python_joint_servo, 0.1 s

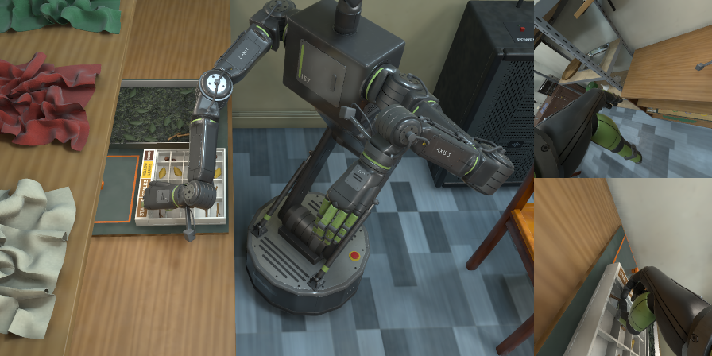R joints 81 -8 -115 39 -122 98 -96, 589 -119 40, -26 -48 -84, 76 -64 13, 0, tips 17 37 106, 19 52 108, 6 44 66, -10 41 59, -21 41 53. L joints 114 71 -76 101 86 -92 29, 463 376 384, 0 0 -100, -100 0 0, 96, tips 15 12 123, 21 -106 124, 4 -106 125, -13 -107 122, -28 -104 102. Torso joints 442. Base. Camera 1019 698 1231, -47 -44 -77, -72 69 5
right.servo_j([1.415, -0.145, -2.011, 0.678, -2.136, 1.707, -1.682])
right.gripper.move(0.000)
right.move_thumb(0.017, 0.037, 0.106)
right.move_index(0.019, 0.052, 0.108)
right.move_middle(0.006, 0.044, 0.066)
right.move_ring(-0.010, 0.041, 0.059)
right.move_little(-0.021, 0.041, 0.053)
left.servo_j([1.990, 1.240, -1.331, 1.758, 1.502, -1.610, 0.507])
left.gripper.move(0.096)
left.move_thumb(0.015, 0.012, 0.123)
left.move_index(0.021, -0.106, 0.124)
left.move_middle(0.004, -0.106, 0.125)
left.move_ring(-0.013, -0.107, 0.122)
left.move_little(-0.028, -0.104, 0.102)
torso.move(0.442)
base.move(0.000, 0.000, 0.000)

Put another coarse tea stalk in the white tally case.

right.servo_j([1.419, -0.135, -2.010, 0.696, -2.135, 1.711, -1.675])
right.move_thumb(0.018, 0.039, 0.105)
right.move_index(0.020, 0.049, 0.106)
right.move_middle(0.006, 0.044, 0.067)
right.move_ring(-0.010, 0.042, 0.059)
